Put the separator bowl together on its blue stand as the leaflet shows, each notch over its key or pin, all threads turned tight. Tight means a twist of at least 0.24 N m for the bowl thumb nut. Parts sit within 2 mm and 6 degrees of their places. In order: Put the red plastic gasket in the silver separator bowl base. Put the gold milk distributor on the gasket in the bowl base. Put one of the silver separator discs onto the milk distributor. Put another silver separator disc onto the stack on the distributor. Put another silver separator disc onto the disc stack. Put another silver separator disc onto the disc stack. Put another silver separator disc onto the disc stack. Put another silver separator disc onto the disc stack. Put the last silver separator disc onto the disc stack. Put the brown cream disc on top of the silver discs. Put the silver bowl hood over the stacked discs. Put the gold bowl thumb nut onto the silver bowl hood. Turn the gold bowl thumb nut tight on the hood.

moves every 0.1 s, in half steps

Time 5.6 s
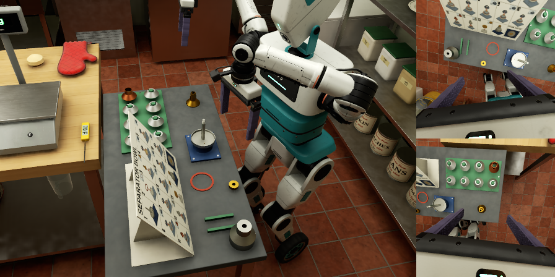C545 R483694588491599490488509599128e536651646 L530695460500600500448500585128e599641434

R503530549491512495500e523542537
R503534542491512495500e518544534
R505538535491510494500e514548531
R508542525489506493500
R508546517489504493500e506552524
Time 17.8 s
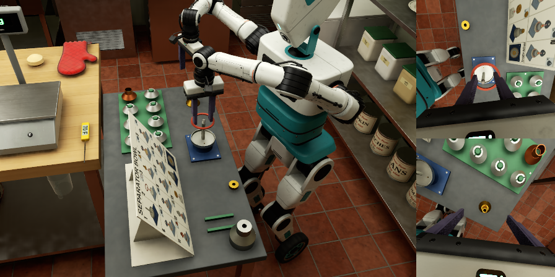C545 R492733576500600500448500585128e512682646 L505728502500600500405500470048e565651458

L501564535
L500576515
L501570504
L500552500
L501536498
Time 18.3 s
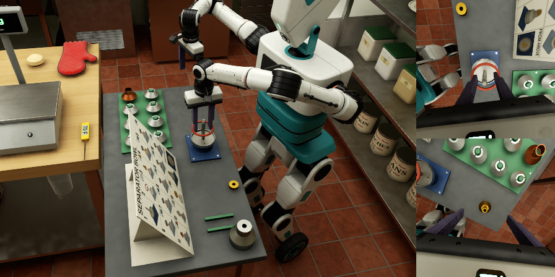C545 R492733576500600500448500585128e512683646 L505745507501600500405500470048e560657461

L501522498
L500514500
hold
L500504500
hold
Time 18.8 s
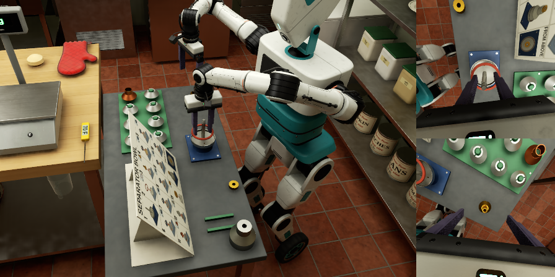C545 R492733576500600500448500585128e512683646 L505749507500600500405500470048e560659460

hold
hold
L502510501
L504522499
L502530499
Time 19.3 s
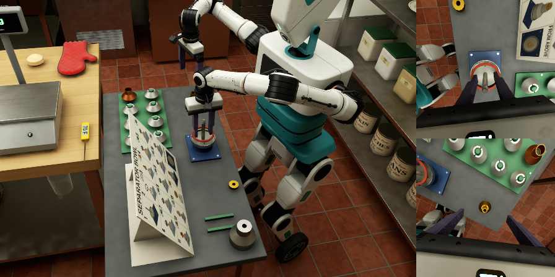C545 R492733576500600500448500585128e512683646 L506752507500600500405500470048e559659460

L500528500
L499522502
L500516500
L500512500
L498510499
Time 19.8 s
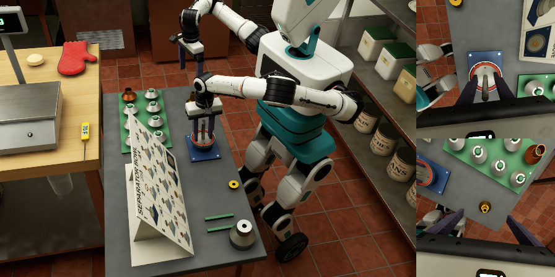C545 R492733576500600500448500585128e512682646 L506757507500600500405500470048e558662460

L500504500
hold
L498500499
hold
R500500500500500500472 L498500499500500500490
L498500499500500500490
L500500500499500502490
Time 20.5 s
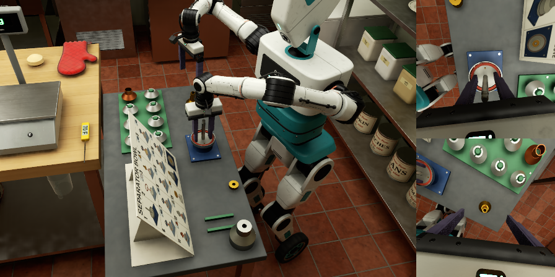C545 R492733576500600500448500585116e512683646 L506757507501600500405501470048e558662460

hold
L500500500500500500497
hold
hold
L500490500
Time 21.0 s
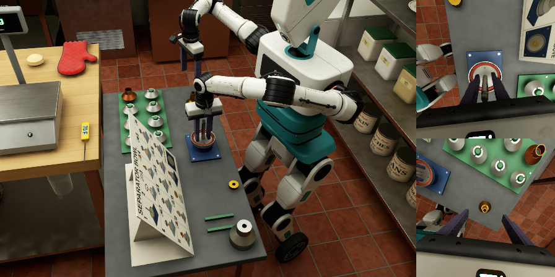C545 R492733576500600500448500585100e512683646 L505757507500600500405500470034e558662460

L500474500e507482506
L500454500500498500500
L502438501500494500500
L500420500500494500500
L499408496500494500534
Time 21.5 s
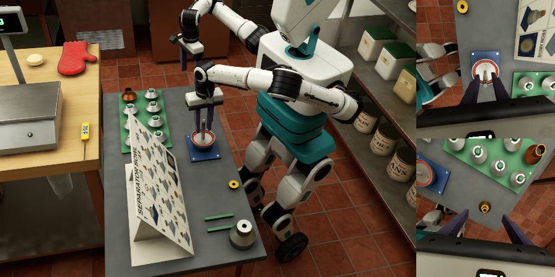C545 R492733576500600500448500585100e512683646 L506743507500600500406500467034e562655460

L506414479501494498500
L512432456499496498500
L517464428500494500500
R500502500500500500460 L522492411500494500500e541488441
R502510501500500500460 L524510403500496500500e541496441
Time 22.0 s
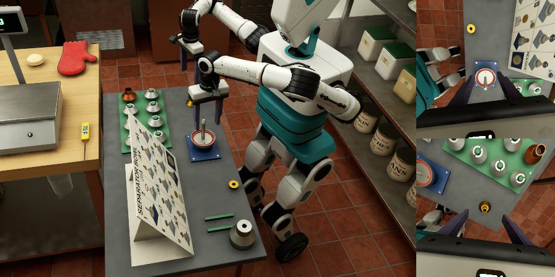C545 R492733576500600500448500585100e512683646 L509729492500600500407500462068e571649450

R504524501500498500460 L524516405500494500500
R505536503 L524520405499494498500
R507544504500498500465 L524522405499494498500
R507548504 L523522407498494499500
R509548505500498500500 L525520407498494499500e541512455
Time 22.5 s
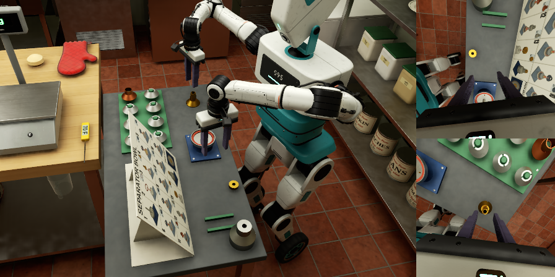C545 R493743577500600500447500584046e513688648 L516734465500600500410500457068e583652434

R505540503 L521518415500496500500e537510462
R503532503500498500500 L518514426500496500500
R502524501 L514510442498494499500
R500514500499498502500 L511506458498494499500
R500506500 L507504473
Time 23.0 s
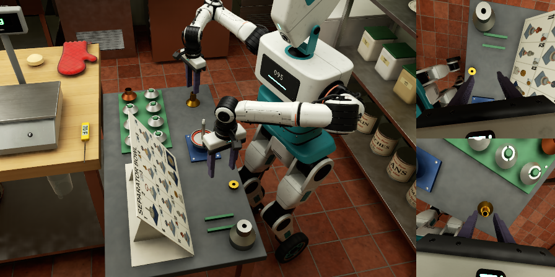C545 R494751577500600500445500583046e515691649 L521737447500600500412500453068e592655426

R500504500500500500500 L504502485
L500500492
hold
L500500500
hold
R500502500
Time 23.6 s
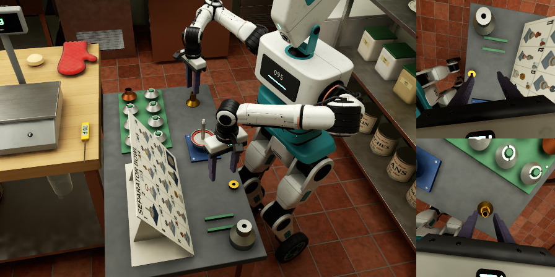C545 R494752577500600500445500583046e515691649 L522738445500600499412500453068e593655425

R502512501
R502526501
R502534501
R502536501
R500532500
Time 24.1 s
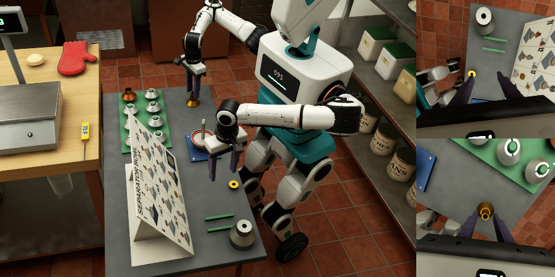C545 R495759577500600500445500583046e515693649 L522738445500600499412500453068e593655425

R500528500
R501520498
R500512500
hold
hold
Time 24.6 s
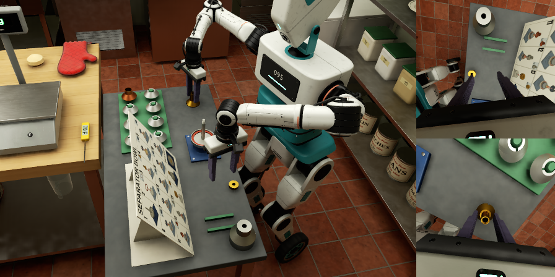C545 R495763577500600500445500583046e515693649 L522738445500600499412500453068e592655425

R500500500500500500460
R500500500500500500460
R500500500500500500460
R500500500500500500467
hold
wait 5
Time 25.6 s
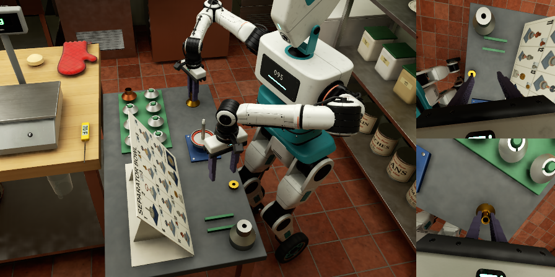C545 R495763577500600500445500583023e515693649 L522738445500600499412500453068e592655425

R500488500
R501474498500498500500
R502456486500490500500
R503444474500482500500
R505440458500474500500e463466467
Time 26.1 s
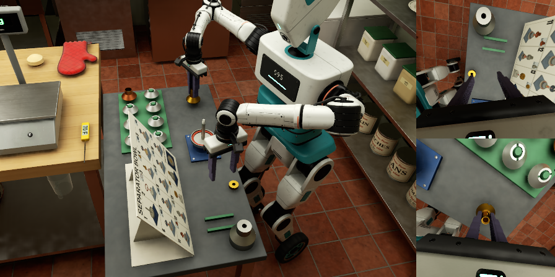C545 R495755574500600500439500579023e513689647 L522738445500600499412500453068e592655425

R508442448500468500500e460456458
R509448442500466500500
R508448440498466499500
R509452436498466499500
R509454436500466500500
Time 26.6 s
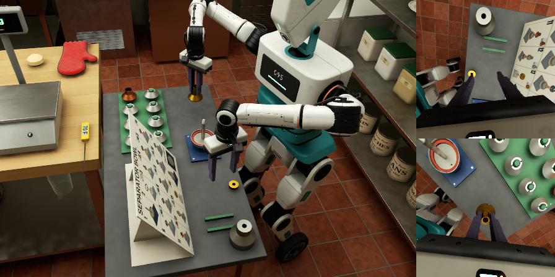C545 R498740558500600500417500556023e502676633 L522738445500600499412500453068e592655425

R509456436500468500500
R510458434498468499500
R510460432498466501500e484456438
R510462432499466502500e487456434
R510462432500466500500e487464432
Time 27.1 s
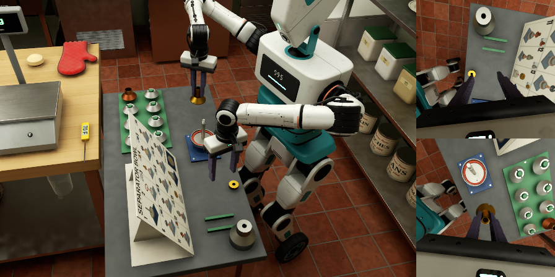C545 R500729540500600500404500526023e496663615 L522738445500600499412500453068e592655425

R511464430498466499500e489472433
R511466430498466499500e494474432
R511468430500466500500
R509472428498466501500
R512476426498466499500
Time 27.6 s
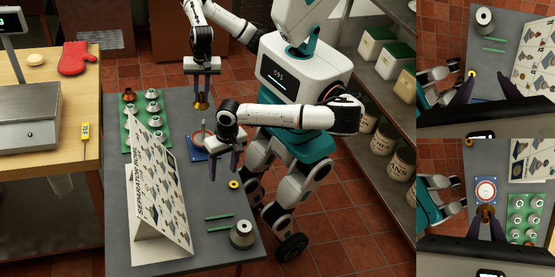C545 R503720520500600500400500493023e494657595 L522738445500600499412500453068e592655425

R511486430500468500500
R509496436499468502500e502496438
R505510458498470501500e500502463
R503520480498474499500e496510484
R502518494498480499500
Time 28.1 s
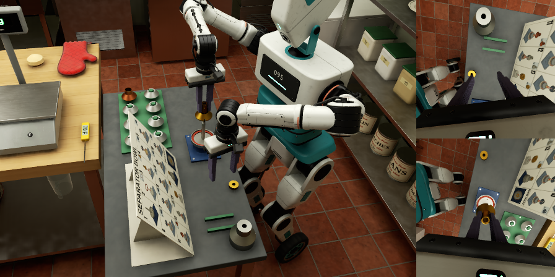C545 R506721507500600500407500464023e494657581 L522738445500600499412500453068e592655425

R500512500500488500500
R500504500
R500502500
hold
hold
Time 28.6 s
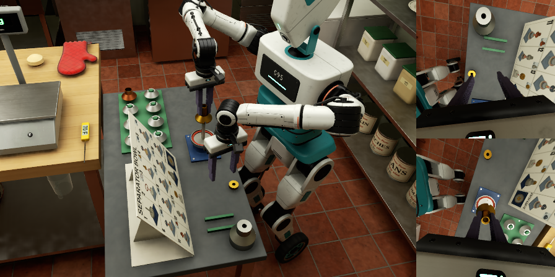C545 R506723506500600500409500460023e493658580 L521738445500600499412500453068e593655425

hold
R500504500
R502514501
R501530502
R499540502
R500544500
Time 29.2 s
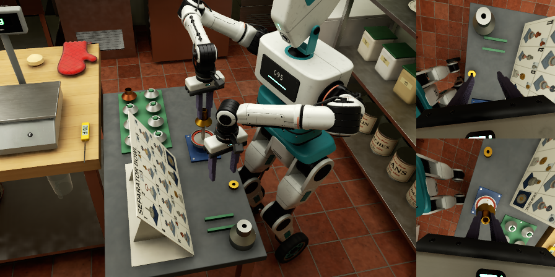C545 R506730507500600500409500460023e492661580 L522738445500600499412500453068e593655425

R500544500
R502544501e494512498
R500542500e494512498
R500540500e495514497
R501538498e493518496
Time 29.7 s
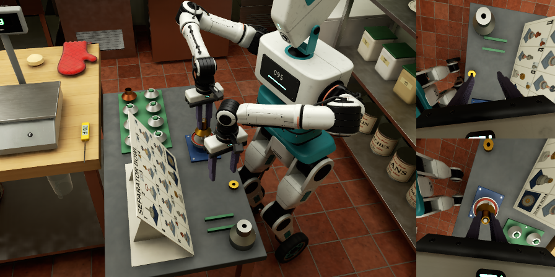C545 R506742507500600500409500460023e490665579 L522738445500600499412500453068e593655425

R500534500e495514497
R500528500
R500522500
R500516500
R500508500
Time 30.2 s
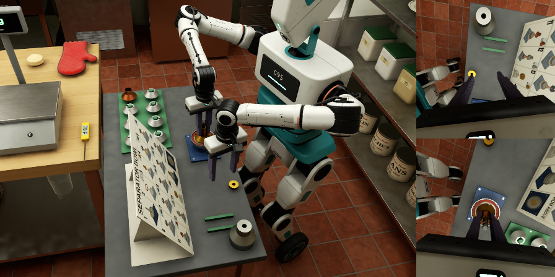C545 R506750507500600500409500460023e489669578 L522738445500600499412500453068e593655425

R500504500
hold
hold
hold
R500500500500500500523
hold
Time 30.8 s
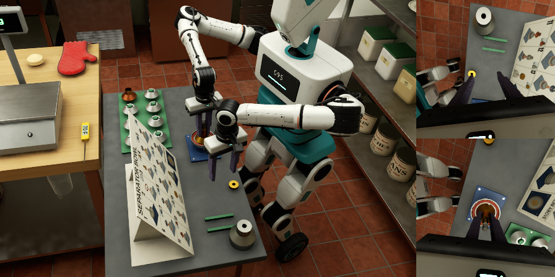C545 R506751507500600500409500460025e488669578 L522738445500600499412500453068e593655425

hold
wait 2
R500500500
R500494500
R500482500
R500466500
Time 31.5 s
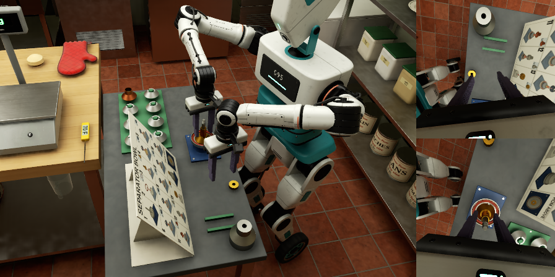C545 R506749507500600500409500460046e489669578 L522738445500600499412500453068e592655425

R500448500
R498428501500500500538e512466509
R491414502e515460512
R468424504
R435456511500500500500
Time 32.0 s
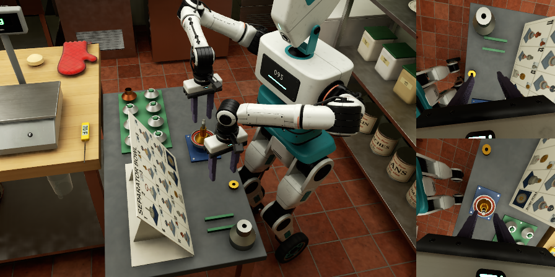C545 R502730507500600500409500460046e491661581 L522738445500600499412500453068e592655425

R411490515
R405516516
R407530516e491524512
R411540515e490526508
R413548514499502502500e489530503
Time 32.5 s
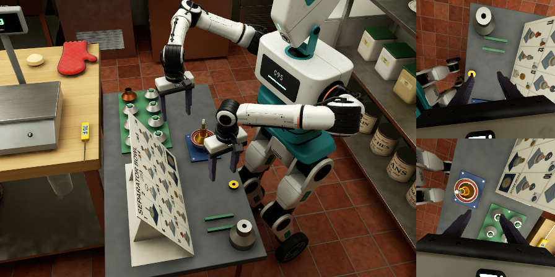C545 R478734511501600500409501460084e489668585 L522738445500600499412500453068e593655425

R420558513e488532499
R433560511
R450558507
R470552504
R485540502
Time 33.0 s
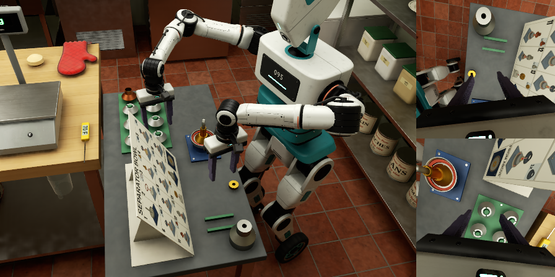C545 R461749514501600500408501460084e486676584 L522738445500600499412500453068e592655425

R496528501
R500518500499502502500
R501510498
hold
R500502500
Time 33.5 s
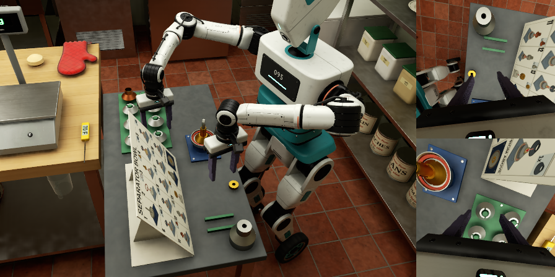C545 R461754514500600500408500461084e485679584 L522738445500600499412500453068e592655425

hold
hold
hold
R502512501
R502522501
R502528501
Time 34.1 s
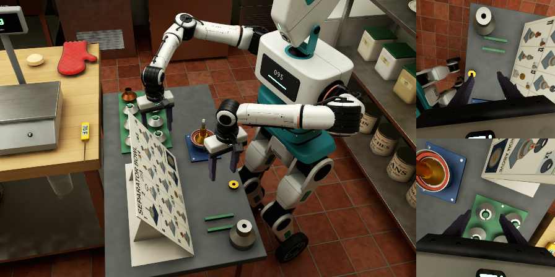C545 R461757514500600500408500461084e485680585 L522738445500600499412500453068e592655425

R500526500e499504496
R500526500
R500524500
R500520500
R500512500
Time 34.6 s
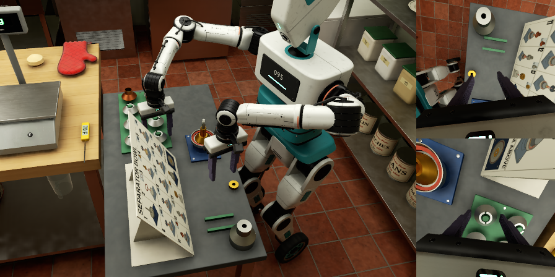C545 R461764514500600500408500461084e485682584 L522738445500600499412500453068e592655425

R500506500
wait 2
R500500500500500500460
R500498500500500500460
R500498500500500500460
hold
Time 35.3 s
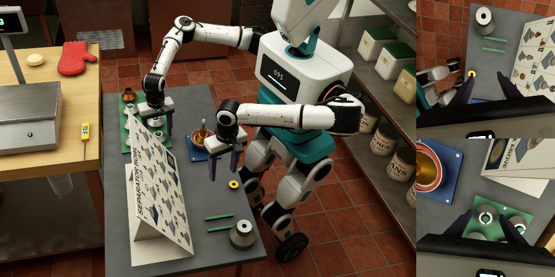C545 R461764514500600500408500461072e485682584 L522738445500600499412500453068e592655425

R500500500500500500460
R500500500500500500460
R500500500500500500490
R500500500500500500490
R500500500500500500490
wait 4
R500488500
R502474501
R504456499500504500500
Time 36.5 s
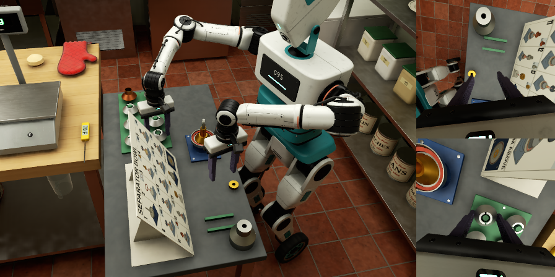C545 R461761514500600500408500461066e485681584 L522738445500600499412500453068e592655425

R509440498501510498500
R528424495502512499500e510458501
R552418491502512501500e512452501
R570420488500510500500e514454504
R578428486501510498500
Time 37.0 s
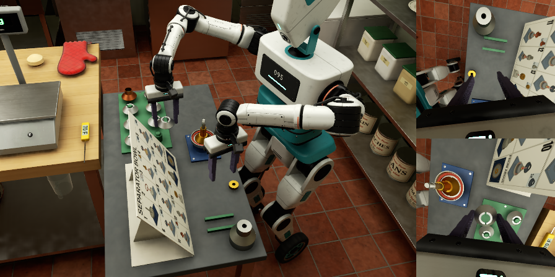C545 R472741512499600500404499471066e487671586 L522738445500600500412500453068e592655425

R585438486501512498500
R591446485501512498500
R595456484501510498500e516462488
R595470484501510498500
R583492485501512498500
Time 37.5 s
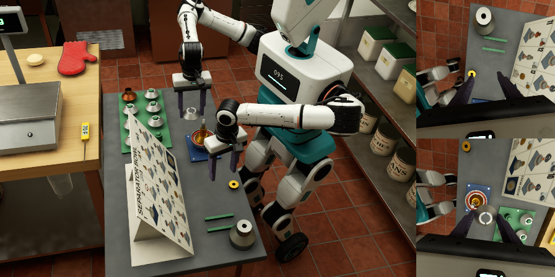C545 R497728508499600500402499481066e492660583 L522737445500600499412500453068e592655425

R561516488501512498500
R533528494501512498500
R513530499501510498500
R504522499498510499500
R500514500498510499500
